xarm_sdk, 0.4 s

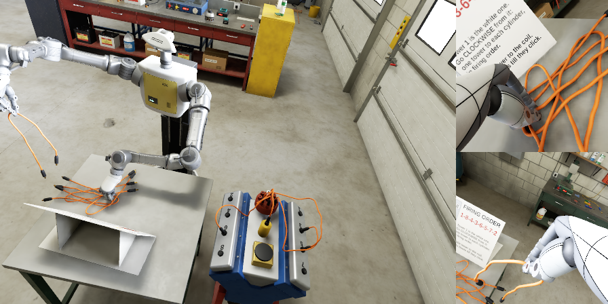R 740 -301 472, -5 23 -97, 98 22 0, 0, tips 17 43 134, 18 53 135, 7 48 67, -11 47 60. L 669 18 23, 0 0 -100, -100 3 0, 0, tips 17 -44 134, 18 -55 136, 7 -47 73, -11 -44 65. Base. Camera 1325 742 1200, -73 -17 -66, -34 93 14
right.set_servo_cartesian([740.0, -301.4, 472.4, 179.7, -13.7, 102.5])
right.set_gripper_position(0)
right.move_thumb(17.3, 43.0, 134.4)
right.move_index(18.4, 53.3, 135.0)
right.move_middle(6.7, 48.4, 67.4)
right.move_ring(-10.6, 46.9, 60.3)
left.set_servo_cartesian([669.1, 18.3, 23.2, -180.0, 0.2, -92.0])
left.set_gripper_position(0)
left.move_thumb(17.4, -43.9, 134.4)
left.move_index(18.4, -55.4, 135.7)
left.move_middle(7.1, -47.2, 73.3)
left.move_ring(-11.2, -44.2, 65.4)
base.move(0.0, 0.0, 0.0)

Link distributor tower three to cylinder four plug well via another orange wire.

right.set_servo_cartesian([740.0, -301.3, 472.6, 179.7, -13.7, 102.5])
right.move_thumb(22.3, 79.9, 115.4)
right.move_index(25.7, 19.7, 115.0)
right.move_middle(6.7, 48.5, 67.3)
right.move_ring(-10.6, 47.0, 60.3)
left.set_servo_cartesian([668.4, 35.2, 40.9, -180.0, 0.2, -92.0])
left.move_thumb(22.1, -80.3, 115.2)
left.move_index(25.8, -18.5, 114.4)
left.move_middle(7.1, -47.2, 68.3)
left.move_ring(-11.2, -46.0, 60.4)
base.move(0.0, -0.1, 0.0)
